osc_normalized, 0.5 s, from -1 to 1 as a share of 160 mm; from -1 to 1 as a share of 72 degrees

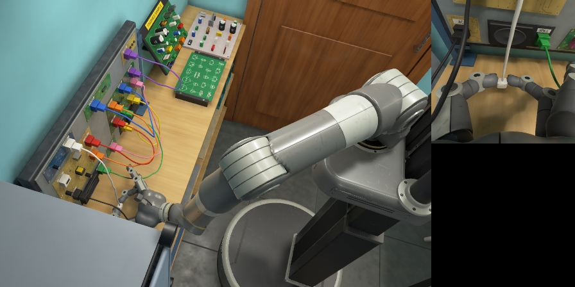R 663 269 879, 91 0 -42, 3 -100 5, 13, tips 0 -21 158, 30 119 162, 0 16 160, -30 120 161. Base. Camera 342 651 1946, 8 -56 -83, -95 -31 11

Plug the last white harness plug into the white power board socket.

[-0.176, 0.057, 0.049, -0.085, -0.094, 0.018, 1.00, 0.000, 0.000, 0.000, 0.000, -0.075, 0.050, 0.000, 0.000, 0.000, 0.000, -0.054, 0.035, 0.000, 0.000, 0.000]
